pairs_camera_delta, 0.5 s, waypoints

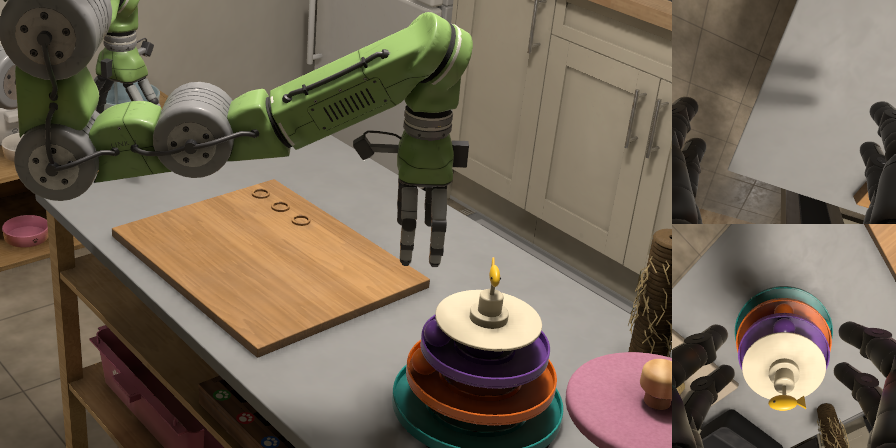R 108 15 1457, -4 87 49, 1 -49 87, 85, tips 19 -51 146, 18 50 146, -18 50 146, -18 -51 147. L -402 -194 2120, -5 88 48, 87 28 -42, 126, tips 18 74 147, 18 -74 147, -18 -74 147, -18 74 147. Base. Camera 982, 5 -87 -48

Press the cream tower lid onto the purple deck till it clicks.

R: position x=-4 y=+2 z=+1 rotation rx=-0.1 ry=-0.5 rz=+0.8 grip=+1 thumb thumb_x=+0 thumb_y=+0 thumb_z=+0 index index_x=+0 index_y=+0 index_z=+0 middle middle_x=+0 middle_y=+0 middle_z=+0 ring ring_x=+0 ring_y=+0 ring_z=-1 | L: position x=+1 y=+0 z=+0 | base forward=+0 left=+0 turn_left=+0.0
